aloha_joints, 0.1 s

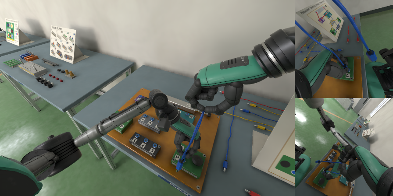R joints 84 49 -58 125 103 -74 -6, 352 -30 1115, 0 5 -100, 15 99 5, 0, tips 18 39 107, 19 52 108, 6 45 63, -10 43 56, -22 42 51. L joints 39 26 -46 109 74 -82 -14, 352 -27 898, -32 -6 -95, -21 98 1, 5, tips 15 -36 124, 24 -54 125, 6 -57 125, -10 -41 59, -21 -41 53. Torso joints 274. Base. Head 18 36. Camera 125 26 1336, 71 24 -66, 30 -95 -3
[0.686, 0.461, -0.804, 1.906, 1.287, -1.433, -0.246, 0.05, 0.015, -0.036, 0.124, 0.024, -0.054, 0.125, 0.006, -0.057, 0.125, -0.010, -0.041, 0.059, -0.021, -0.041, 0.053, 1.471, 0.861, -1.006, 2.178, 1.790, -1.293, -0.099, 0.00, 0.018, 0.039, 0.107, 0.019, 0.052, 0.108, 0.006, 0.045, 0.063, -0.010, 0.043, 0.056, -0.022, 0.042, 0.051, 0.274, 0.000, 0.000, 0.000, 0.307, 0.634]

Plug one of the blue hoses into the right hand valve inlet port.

[0.681, 0.460, -0.807, 1.898, 1.285, -1.427, -0.255, 0.00, 0.017, -0.051, 0.119, 0.022, -0.047, 0.122, 0.006, -0.049, 0.121, -0.010, -0.041, 0.058, -0.021, -0.041, 0.052, 1.462, 0.864, -1.010, 2.183, 1.782, -1.285, -0.101, 0.00, 0.019, 0.047, 0.102, 0.020, 0.046, 0.104, 0.006, 0.044, 0.063, -0.010, 0.042, 0.056, -0.021, 0.041, 0.051, 0.274, 0.000, 0.000, 0.000, 0.307, 0.634]
